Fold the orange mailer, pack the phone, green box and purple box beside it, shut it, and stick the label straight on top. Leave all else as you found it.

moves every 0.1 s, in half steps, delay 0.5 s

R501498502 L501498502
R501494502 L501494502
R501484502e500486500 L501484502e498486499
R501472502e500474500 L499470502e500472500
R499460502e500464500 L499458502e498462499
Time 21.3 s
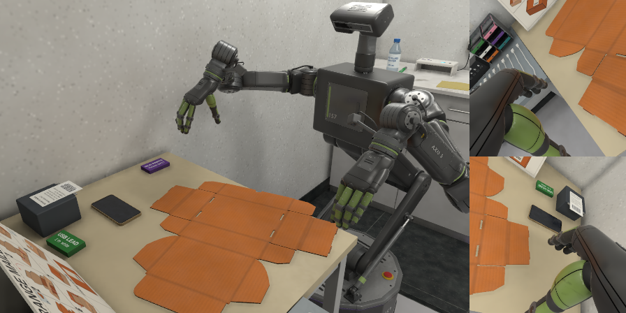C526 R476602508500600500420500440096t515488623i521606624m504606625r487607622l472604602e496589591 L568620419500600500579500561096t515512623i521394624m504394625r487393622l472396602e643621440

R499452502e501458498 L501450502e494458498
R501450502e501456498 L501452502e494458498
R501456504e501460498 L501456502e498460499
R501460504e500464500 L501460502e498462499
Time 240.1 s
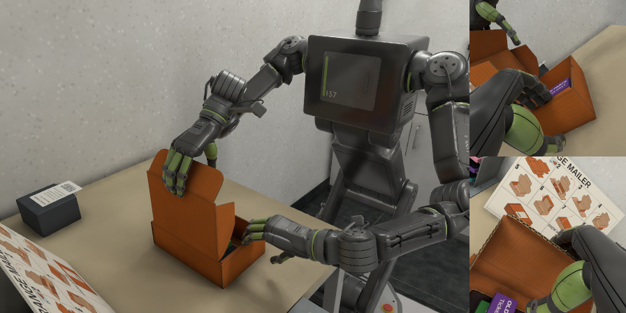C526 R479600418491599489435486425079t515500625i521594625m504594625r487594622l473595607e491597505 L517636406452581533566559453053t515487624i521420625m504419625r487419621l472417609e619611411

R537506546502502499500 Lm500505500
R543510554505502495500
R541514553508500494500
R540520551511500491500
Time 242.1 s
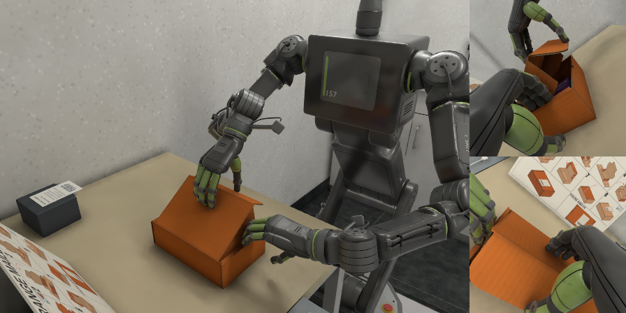C526 R492619433494600494434491425081t515496624i521592626m504592625r487594622l473595607e494610519 L518636406452581533566559453053t515487624i521420625m504419626r487419621l472417609e619611411

Rt499508501
Rt499508501
Rt499508501
hold
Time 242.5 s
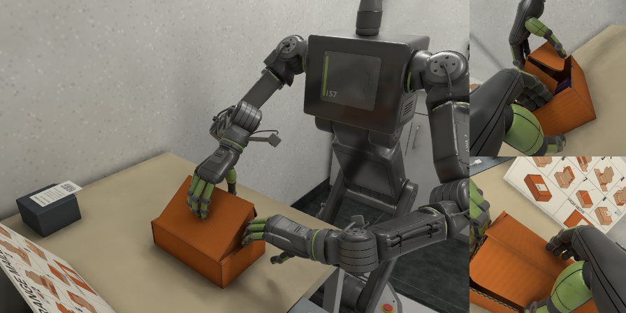C526 R488624428492599491435488425082t516497624i521594625m504593625r487594622l473595607e494611519 L518636407452581533566559453052t515487624i521420625m504420625r487419621l472417609e619611411

hold
hold
hold
R501500504495500503500t500502500i500490500m500489500r500490500l500491502
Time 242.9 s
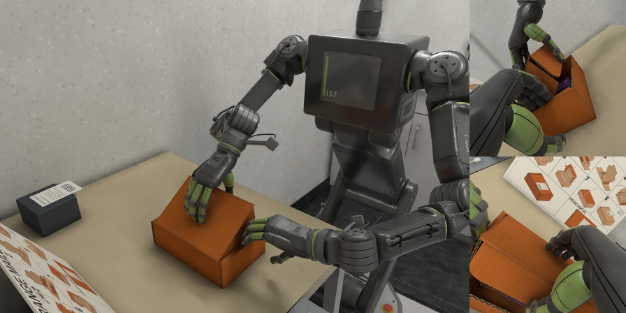C526 R488624428492599491435488425079t515499624i521594626m504594625r487594622l473595607e495611519 L517636407452581533566559453052t515487624i521420625m504420625r487419621l472417609e619611411

R504502507492500506500t500501500i500489500m500488500r500488500l500489502
R506504510492500508500i500501500m500501500r500493500 Lm500505500
R509506511492500508500t500511501i500502500m500501499r500502500l500502500
R511506513490500507500
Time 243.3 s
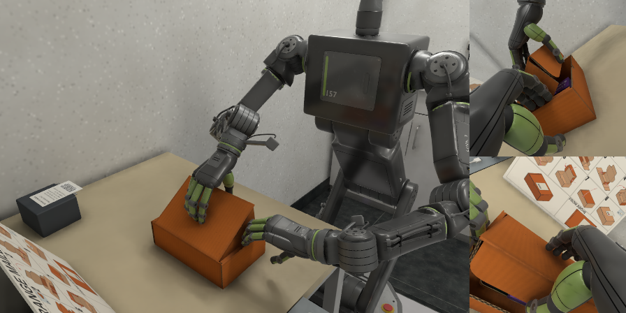C526 R488624428492599491435488425078t515500624i521594626m504594625r487594622l473595607e495611519 L517636407452581533566559453052t515487624i521420625m504420625r487419621l472417609e619611411

R511504513490500507500t500512501i500498500m500498500r500499500l500502500
R510506515489500509500t500507500i500496500m500497500
R510506515489500509500
R512506516492500506500m500496500
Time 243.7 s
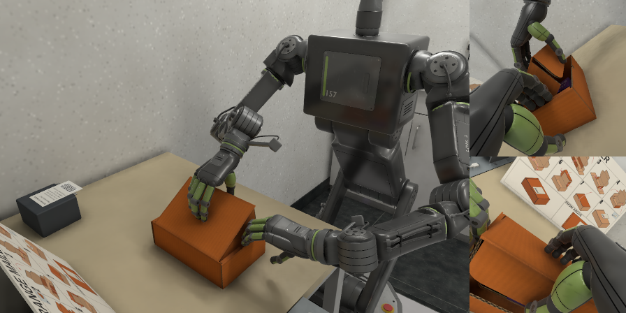C526 R489625429487598485436480426077t515499624i521591626m504591625r487586622l473586609e495613523 L517636406452581533566559453052t515487624i521420625m504420625r487419621l472417609e619611411

R513508514495500505500t499505500i500495500l500499500
R511508513495500505500m500496500
R513510514m500495500
R511512513502500499500t500504500
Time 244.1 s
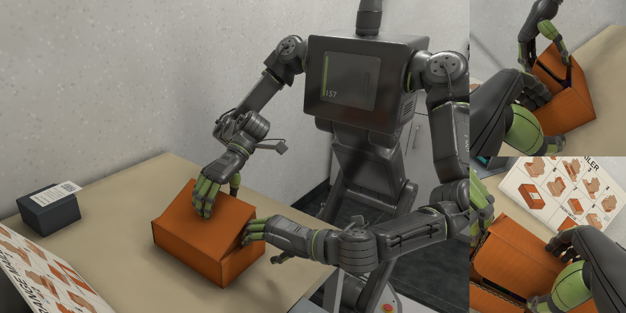C526 R491626431480595477437469428071t516505625i521591625m504591625r487588622l473588609e497617529 L517636406452581533566559453052t515487624i521420625m504420625r487419621l472417609e619611411

R508514508508500494500
R507516506511500491500t499503500r501498500
R507520506513500489500e496494493
R505524505519500483500e492490483
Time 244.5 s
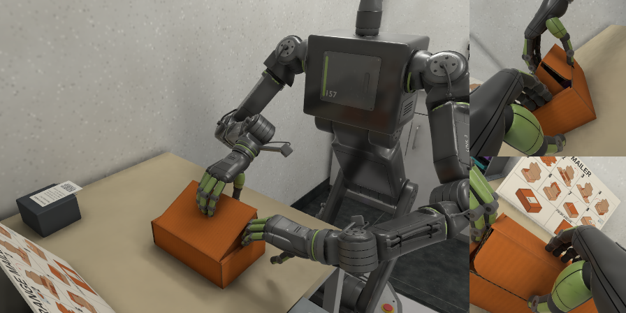C526 R493627433476593473439464430069t515507625i521591625m504592625r487588622l473587609e498618532 L517636407452581533566559453053t515487624i521420625m504419625r487419621l472417609e619611411

R503526503528500475500
R503530503533498472500t500503500m500493501r500499500
R503536503535498470500 Lm500506499
R503544503538500469500r500499500
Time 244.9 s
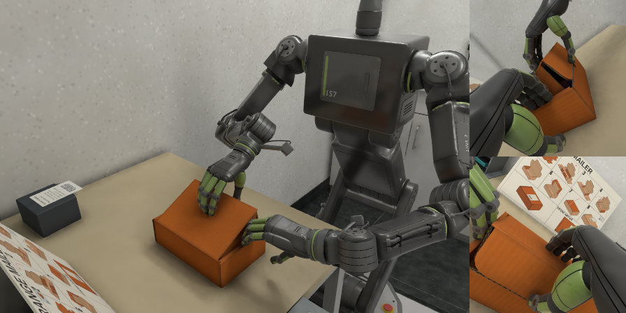C526 R493626434479595476437468429070t515508625i521593625m504594625r487589622l473587609e497617531 L518636407452581533566558453053t515487624i521420625m504419625r487419621l472417609e619611411

R505550505538498469500
R506554508532498476500t500504500i500491501m501490502l500497500
R509558511524498482500t500505500r500498500 Lm501506499
Rt500506499i500490501m501489502 Lm502507499
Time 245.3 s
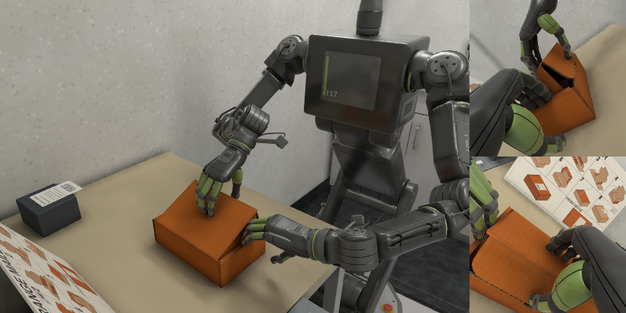C526 R493625433492599490434487426068t515511625i521592625m504594623r487589621l473587609e495613523 L518636407452581533566558453053t515487624i521420625m503419626r487419621l472417609e619611411

Rt500506499i500489501l499499500
Rm501488502l499499500
R497502497500500500500i501488501l500498500 L497502497500500500500
Rr501498500
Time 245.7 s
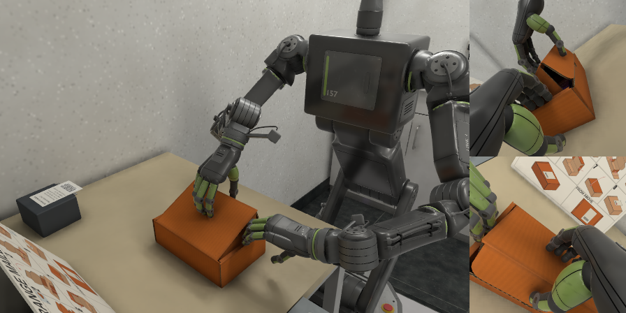C526 R492623433500600499434499425064t515513625i520592624m503594623r487589621l473584609e495611518 L518636407452581533567558453053t515487624i521420625m503419625r487419621l472417609e619611411

Rt501507499r500498500 Lm500506500
Rt501510499i500494500m500494500r500498500l500498500 Lm500501500
Rm500494500 Lm499500500
Rr500498500 L501502502m499500500
R506520508510500493500 L503504503499500498500m499499500
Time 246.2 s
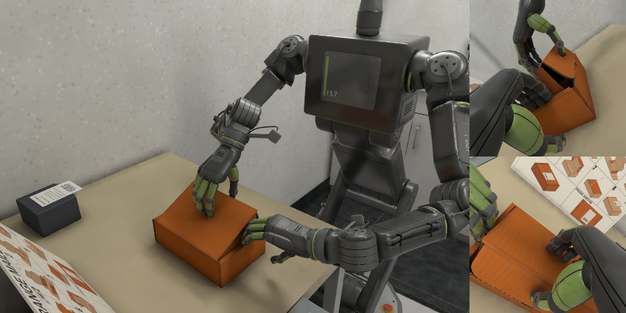C526 R492623432497600495434495425058t515512624i521584625m504586625r487587621l473582609e494611519 L517636406451581533566559454051t515487624i521420625m505423625r487419621l472417609e619611411

R511534511516498488500 L503508505499502496500m499499501
R516552517521498485500 L503510505499502496500m500499501
R513542514518498486500t500510499i500494499m500494500r500498500l500497500
R509526511513498489500i500494500m500495500 Lm500500501
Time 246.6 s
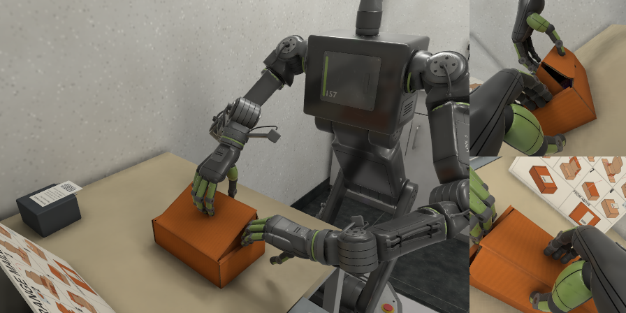C526 R492622432498600497434496425058t515512624i521583625m504586625r487586621l473580609e494611519 L517636406451581533566559453051t515487624i521420625m505423625r487419621l472417609e619611411

Rt500505500i500492500m500495500
Rt500505500i500491500m500495500r500498500 Li500501501
Rt500506499i500489500m500496500 Lm501501501
Rt500507499i500487500m500496500r500498500 Li500502500
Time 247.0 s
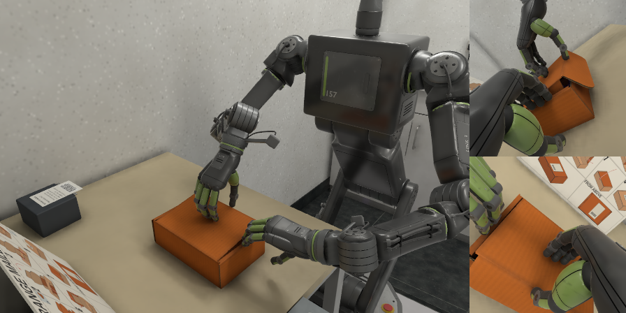C526 R494629434505600506434508425045t516521623i521581625m504580625r487584621l473580609e496612518 L518636406452582533567558453053t515487624i521419625m504420625r487419621l472417609e620611411

R499498502500500500500t499491502i501493501m500502501r500494500 L499498502500500500500
Rt499489502i501492500
Lm500501500
Rm500501500 Li500499500
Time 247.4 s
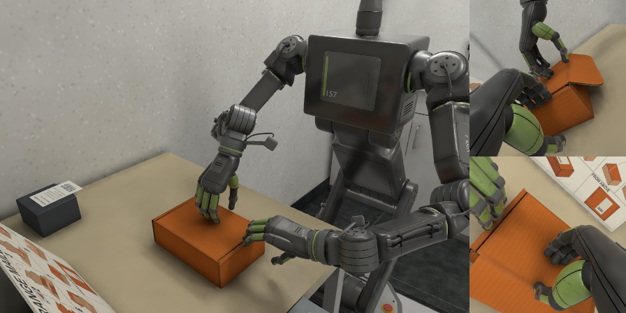C526 R494629434507599507435510425034t516528623i520581625m504574625r487582621l473577609e496611517 L518636406452581533567558453053t515487624i521419626m504419626r487419621l472417609e620611411

hold
R501500502i500502500 Lm500500499
R503508505 L499504504499500498500
R505516505502500499500 L498508506
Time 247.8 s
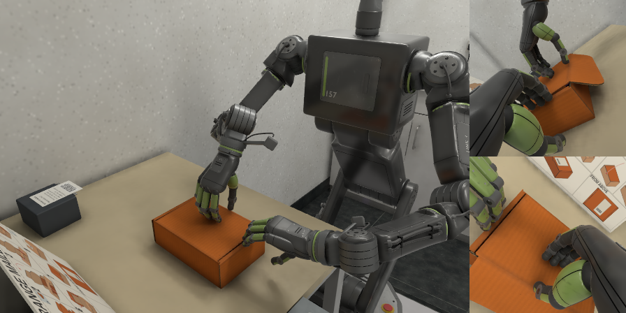C526 R494629434507600506435509425038t515521624i521574625m504575625r487576621l473577609e496612518 L518636406452581533566558453052t515487624i521420625m504420626r487419621l472417609e620611411

R505518505504500499500 L498508506499500498500
Ri500502501m500499501
Li501501500
Ri500503501 Li501502500
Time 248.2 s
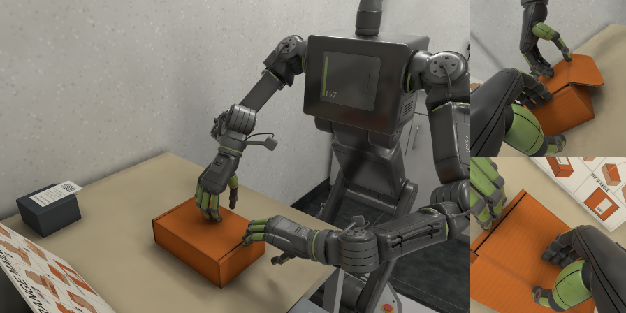C526 R494629434507600506435509425041t515519624i521574625m504576625r487576621l473577609e496612518 L518636406452582533567558453053t515487624i521419625m504420625r487419621l472417609e620611411

R504516507t500495500i500508501m501504501r500504500l500505500
R509508511495500505500t500483500i500523500m501518501r500516500l500515499
R514498516486504515500t500482500i500528499m501523500r500517500l500516498 Li501502501
R514486516484504514500i500528498m501522500 Li501503501
R511474511487502511500i500506499m500514499r500505500 Lm500501501
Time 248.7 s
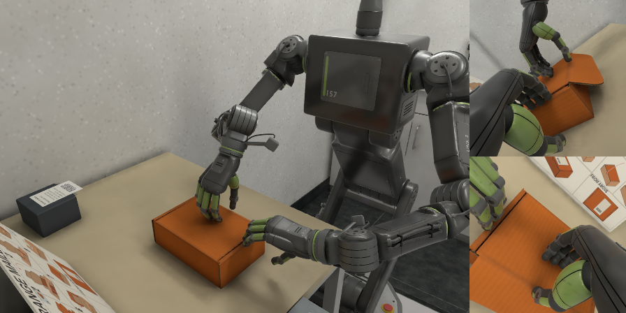C526 R494629434506600506434509425040t515519624i521573625m504575625r487576621l473577609e496612518 L518636406452582533567558453053t515487624i521419625m504419625r487419621l472417609e620611411

R506470508495502505500i500495501m500507499
R503472505503500497500i500491501m500502499 Li500503500
R499470502506500493500t501503500i500496501m500502500
R498468499508500492500t501516500i500491501m499495501
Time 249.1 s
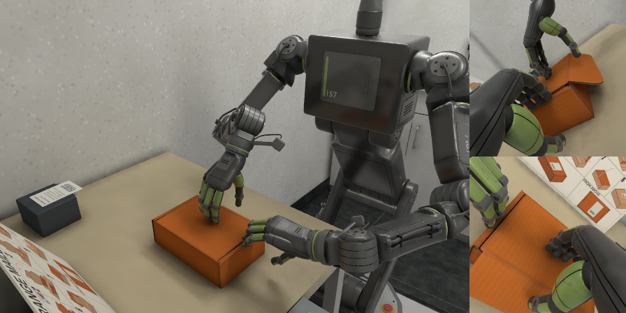C526 R496628436498600498433497426081t514502625i521600625m505596625r487592621l473594607e496614522 L518636406452581533567558453053t515487624i521419626m504419625r487419621l472417609e620611411

R497470497511500491500t502528499i500485501m499490501
R493470494511500491500t501527498i500484501m500488501
R493470494511500491500t500510500i500492500m500489500
R493472496511500491500t499493501i500502500m500495500
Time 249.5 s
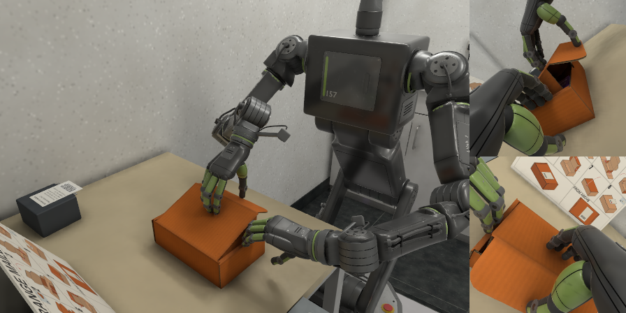C526 R497622436498600497432496427084t515501624i521595625m505603624r487594622l473594607e496613520 L518636406452581533567558453052t515487624i521419626m504420626r487419621l472417609e620611411

R494482498506500493500t499485502i500507500m500499500
R498492501t499481500i500507499m500499500r500495500l500496502
Rt500481499i500509499m500504500r501500500l499500500
R499498502500500500500r500501500l499501500 Li499503499
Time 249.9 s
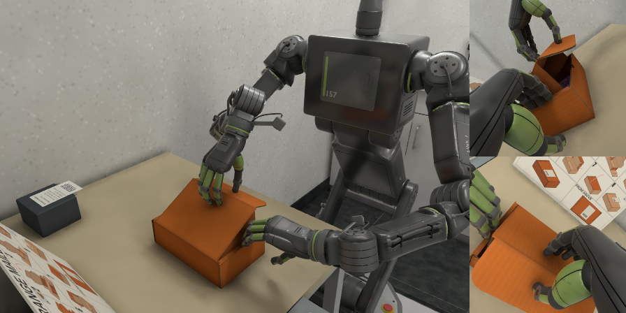C526 R496615435506600507432509427043t516527624i521580626m504590626r487594622l473594607e495608513 L518636406452581533567558453052t515487624i521419626m504420626r487419621l472417609e620611411

Lm500500499
hold
hold
R498500501495500505500
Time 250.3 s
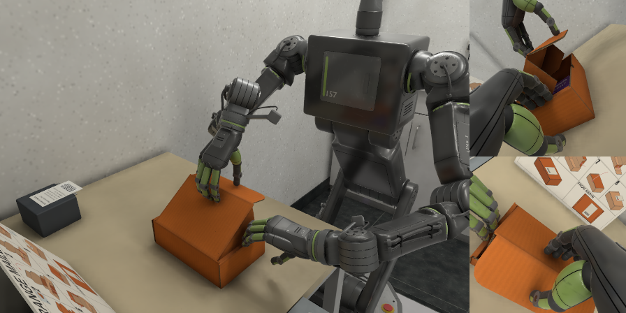C526 R496613435508599508433512427071t515505625i521590625m504591626r488592622l472593608e494606510 L518636406452581533567558453052t515487624i521419626m504420626r487419621l472417609e620611411

R496504501489500509500
R494512498486500515500 Li500504501m500500501
R491520493483500516500
R490522491484500514500
R488522490487500511500t500501501 Li501504500
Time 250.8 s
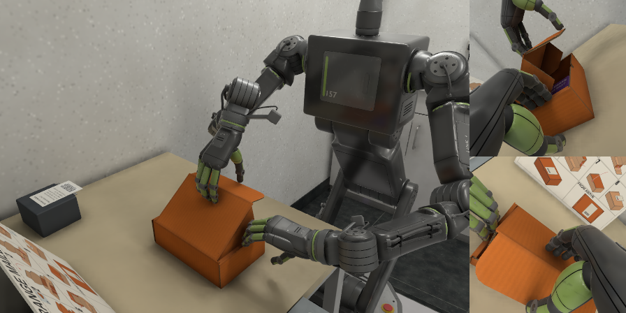C526 R495613435507599508432511427077t515500624i521593625m504593625r487594622l472595607e494606511 L518636406452581533567558453053t515487624i521419625m504420625r487419621l472417609e620611411

R491514493492500506500t500502501
hold
Rt500505501
Li501505500
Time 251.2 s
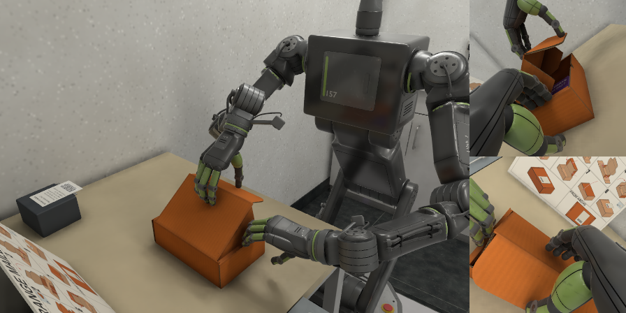C526 R494617433497600497432496427079t515499624i521593625m504593625r487594622l472595607e495610516 L518636406452581533567558453053t515487624i520419626m504420625r487419621l472417609e620611411

Rt500505501
Rt500505500
Rt500505500
Rt500505500
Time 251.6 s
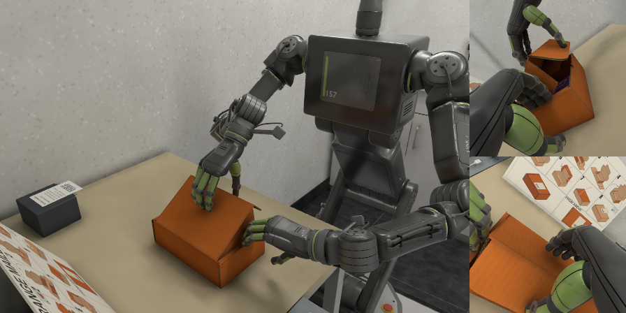C526 R492619431493599493433490427081t515497624i521593625m504593625r487594622l472595607e495611518 L518636406452581533567558453053t515487624i521419626m504420625r487419621l472417609e620611411

hold
hold
R495504496t499504500 Lm500499500
R490510493
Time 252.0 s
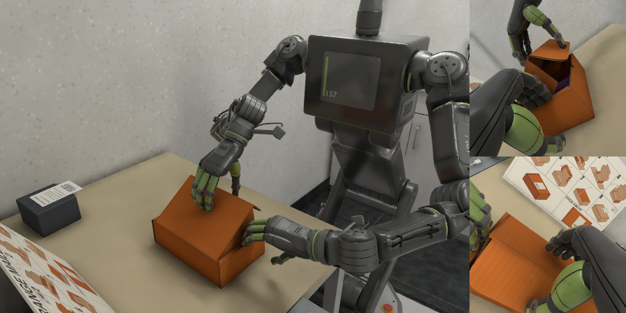C526 R492619432493599493433490427079t515499625i521593625m504593625r487594622l472595607e495611518 L518636406452581533567558453052t515487624i521419626m504420625r487419621l472417609e620611411

R488514490 Li500505499
R488514490
R491512489
R491510489t501505501
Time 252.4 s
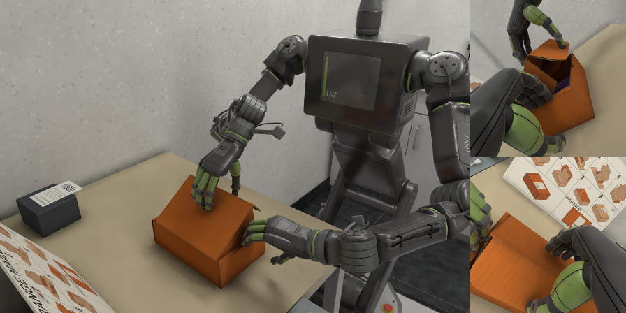C526 R492619431493599493433490427078t515500624i521593625m504593625r487594622l472595607e495611518 L518636406452581533567558453052t515487624i521419626m504420625r487419621l472417609e620611411

R489510489500500500500 Li500506500
R490512491
R495514495498500499500
R500516500498500501500t501507501 Li500507500
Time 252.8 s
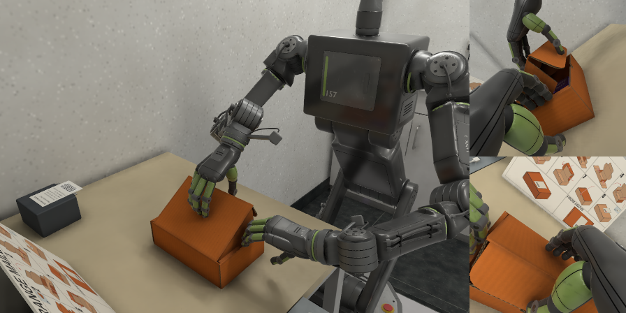C526 R490622429493600493433490427078t514500624i521593625m504593625r487594622l472595607e495611518 L518636406452582533567558453053t515487624i521419625m504420625r487419621l472417609e619611411

R504514507497500503500t502508501e498506514
R507512512498500501500 Lm500500501
R506510510t502508501
Rm500496500
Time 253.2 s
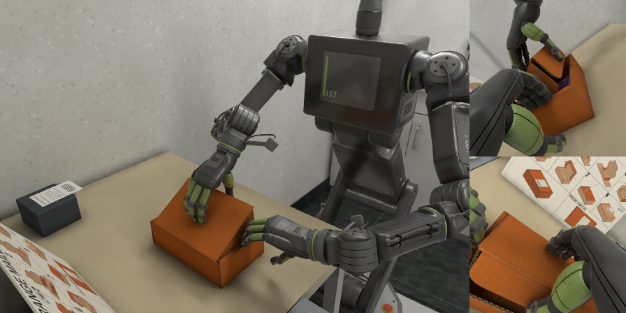C526 R488625427493600493433491427080t514498624i521593625m504593625r487594622l472595607e496612517 L518636406452582533567558453053t515487624i521419625m504419625r487419621l472417609e619611411

hold
Ri500497501m500494501 Li500507500
R503506503503500497500
R504504507511498491500i500496501m500493501
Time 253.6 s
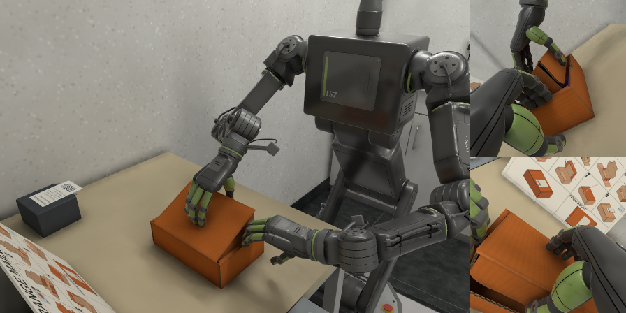C526 R489627428491599491433487427081t514500624i521595625m504597625r487594622l472595607e496613520 L518636406452581533567558453053t515487624i521419625m504420625r487419621l472417609e619611411

R509504511517496484500t502507501m500492501 Li500508499
R512504516519498484500i500495500m500491500
R517506521516500486500m500489500
R519508522514500487500t500506500m500489500 Lm500499500
R517506521511500489500t499501499i500501500m500493500 Li499507499
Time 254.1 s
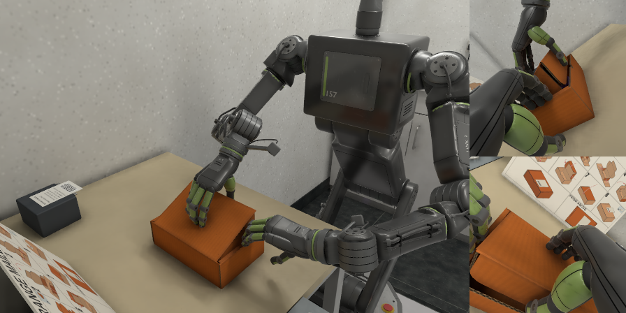C526 R489627428492599491433488427081t515500625i521595625m504597625r487594622l472595607e496612519 L518636406452581533567558453052t515487624i521419626m504420625r487419621l472417609e619611411

R517508521510500493500t499495499i500502500m500497500
R517508521508500494500t499494499i500502500
R517510519506500493500t499495500m500501501 L501508502m500498501
R514510518m500503500
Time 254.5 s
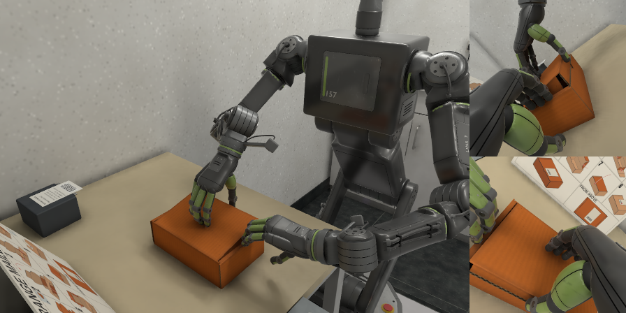C526 R492628432502600502433503425070t517506625i521591625m504591625r487594622l472595607e496611517 L517636407452581533567558453052t515487624i521420625m504420625r487419621l472417609e620611411

R507506512502500499500m500505500
Rm500504500 Li500508500
R501506504
hold
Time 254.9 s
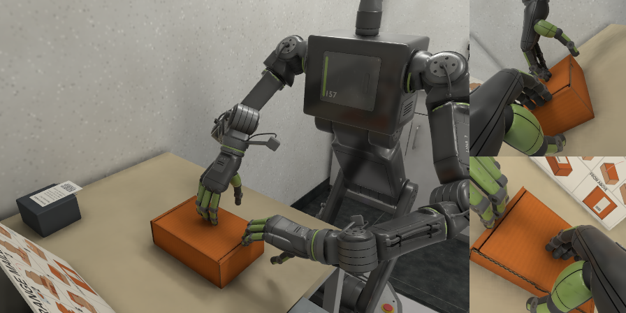C526 R496629436507599508434511426074t516502624i521594625m504587625r487594622l472595607e496613518 L518636407452581533567558453052t515487624i521419625m504420625r487419621l472417609e620611411

R501504502t500505500i500492501m500494501r500494500l501495502 L499506504
R501494502t500511500i500486501m500488501r500488500l501489502 L499496504
R501484502t500511500i500487500r500488500l500489502 L499486504m501499500
R499472502t500511500i500490500m500488500r500488500l500488500 L501476502
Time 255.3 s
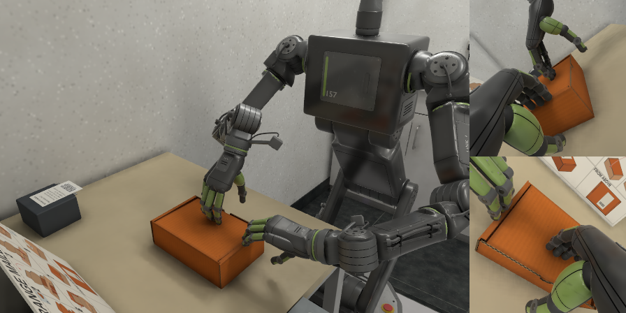C526 R497630437507599509434511426078t515500625i521595625m504592625r487594622l472595607e496613519 L518636406452581533567558453053t515487624i521419626m504419626r487419621l472417609e620611411

R493464504t500510500i500490500m500494500r500490500l499491500 L505466497497500497500i501500499
R462450508493498504500t500509500i500495500m500494500r500495500l500497500 L527452476487500480500i501494500m500501499
R427438515487496509500t500502500i500494500m500495500r500496500l500497500 L548442455475498462500i500493500
R403444521482494512500t500503500 L557442445469496454500m499501500
R390460523479494515500t500506499i500494499m500497499 L559452446468498452500
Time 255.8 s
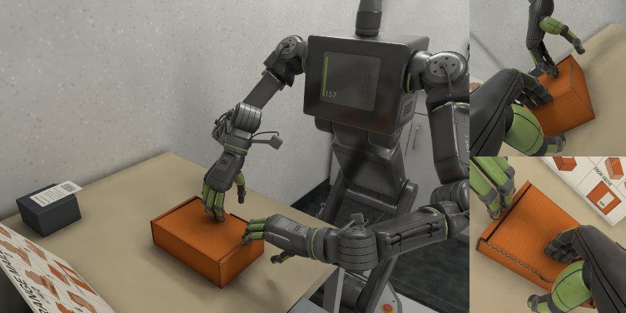C526 R497627438508599510434513426054t515512625i521581626m504580626r487580622l473582610e496612518 L518634407453582533567557453049t515487624i521427625m504419626r487419621l472417609e620611411

R383470525479494515500t500503500i500499500m500500499 L559458444468498452500
R389476525479494515500i500501500e473482565 L557462443470496452500
R431486516m500501500 L557466443470496452500
R479494507495498503500t500499500 L556468449471498457500
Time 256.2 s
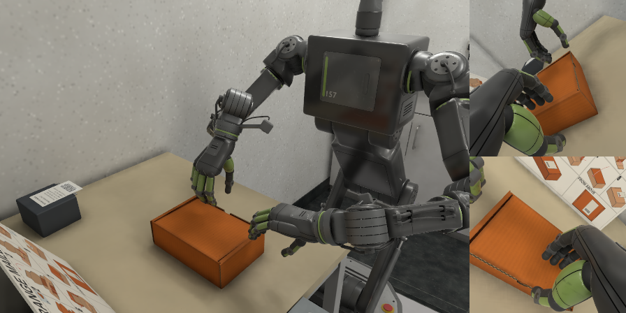C526 R486617439504600503435505424040t515519625i521574626m504573626r487574622l473576609e489607523 L525625399470593521577536448052t515487624i521421625m504420625r487419621l472417609e624598401

L536480468481500472500
L513492491
hold
hold
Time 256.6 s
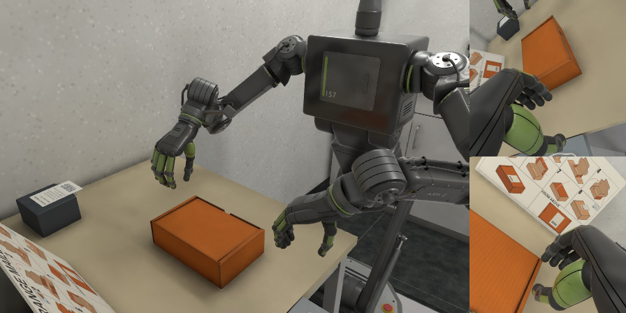C526 R461611444493599488439487422036t515522625i521572626m504573625r487573622l473575609e484604535 L541615384510599494584488447052t515487624i521420625m504420625r487419621l472417609e622582395

hold
hold
L501500502
R504498499 L501502504
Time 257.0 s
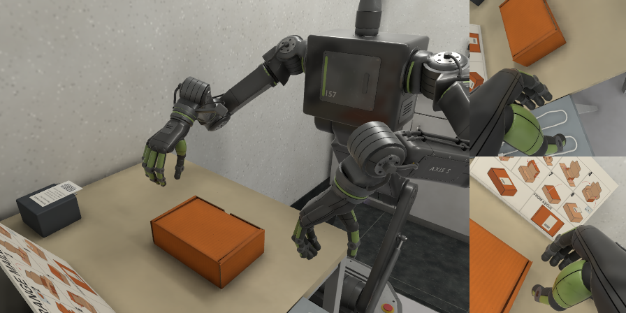C526 R461611444493599488440486421037t515521625i521572626m504573625r487573622l473575609e484604536 L546613379523596486581473448052t515487624i521420625m504420625r487419621l472417609e621578394

hold
hold
hold
B502497495
B505488481
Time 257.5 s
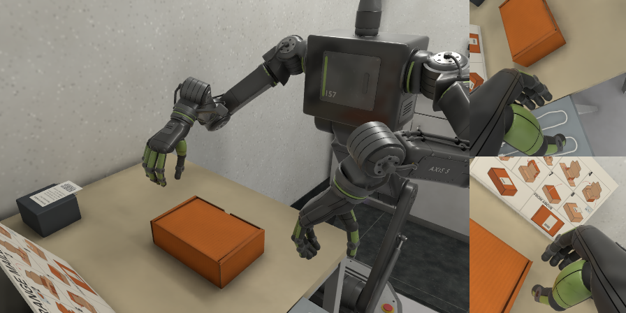C526 R461611444493599488440486421037t515521625i521572626m504573625r487573622l473575609e484604536 L546613379523596486581473448052t515487624i521420625m504420625r487419621l472417609e621578394

R497500503 B508478466
L490496507 B510473461
B509477467
B505489483
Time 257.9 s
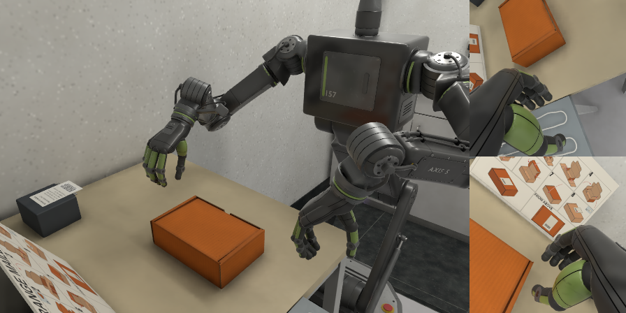C526 R460610445492599488439486422037t515521625i521572626m504573625r487573622l473575609e484604536 L544613380522597486581474447052t515487624i521420625m504420625r487419621l472417609e619579394

hold
hold
hold
hold
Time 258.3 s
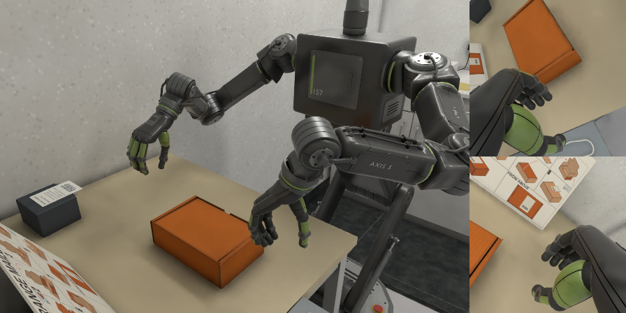C526 R442612464492599488431486429037t515521625i521572626m504573625r487573622l473575609e477604552 L519613391521596483575473440052t515487624i521420625m504420625r487419621l472417609e596578396

hold
hold
hold
hold
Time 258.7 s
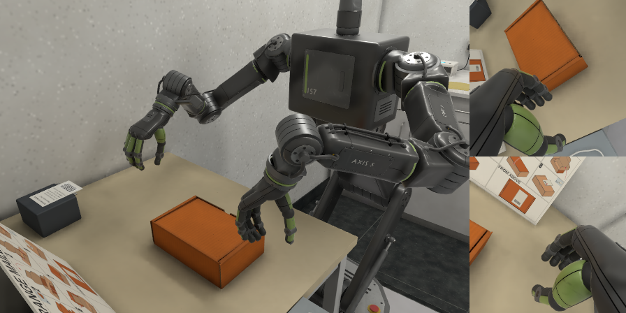C526 R445610463491599489432486429037t515521625i521572626m504573625r487573622l473575609e477604552 L522613389520597484575474439052t515487624i521420625m504420625r487419621l472417609e596578396

hold
R453500518492498508500
R401502535483496516500
R382502544480494519500
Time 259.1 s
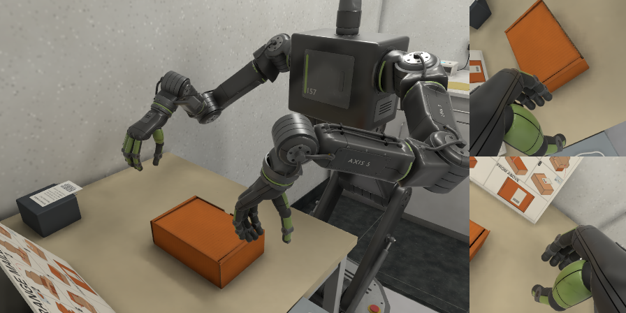C526 R442611465492599489431486429037t515521625i521572626m504573625r487573622l473575609e477604553 L519613391521596483575473439052t515487624i521420625m504420625r487419621l472417609e596578396

R384502544478494519500
R384500542478494519500
R385500541480494519500
R387500539480496521500
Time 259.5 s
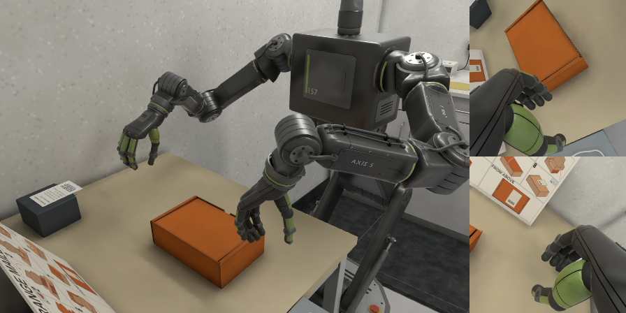C526 R429611468485597481434475429037t515521625i521573626m504573625r487573622l473575609e477604558 L520613390521596483575473439052t515487624i521420625m504420625r487419621l472417609e596578396

R394500539480498519500
R432500527486498513500
hold
hold
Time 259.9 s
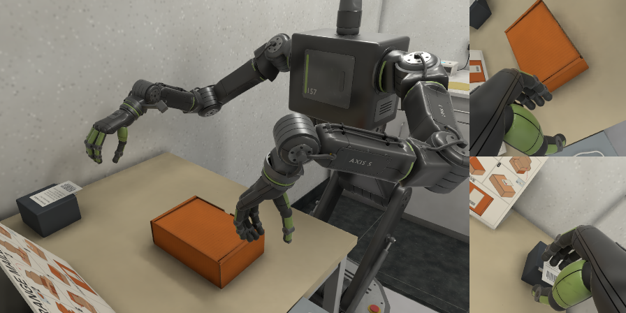C526 R407612476475591468442459430037t515521625i521573626m504573625r487573622l473575609e476602566 L520613391521596483575473439052t515487624i521420625m504420625r487419621l472417609e596578396

hold
hold
hold
R502522499487500509500
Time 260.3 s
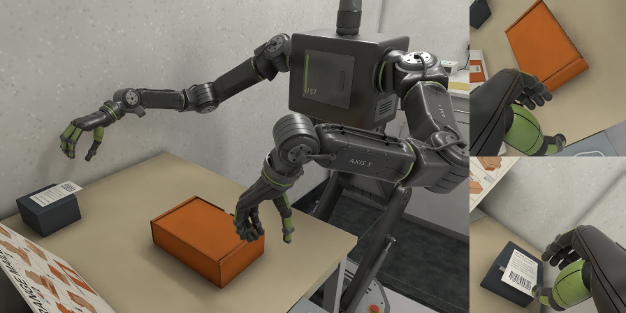C526 R391612481467585458447447433037t515521625i521573626m504573625r487573622l473575609e475599566 L519613391521596483575473439052t515487624i521420625m504420625r487419621l472417609e596578396

R504546499476500518500
R504550501476502520500
R501540502478502519500
R499540502479502517500e541558456
